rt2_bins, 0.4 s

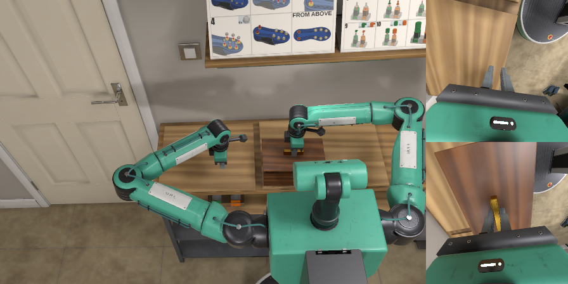R 505 28 146, -4 4 -100, -100 2 4, 14. L 456 317 156, 0 0 -100, -100 1 0, 17. Base. Camera -534 214 1637, 59 8 -80, 1 -100 -9

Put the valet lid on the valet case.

0 129 126 122 123 124 128 255 128 128 128 128 128 128 216 128 128 128
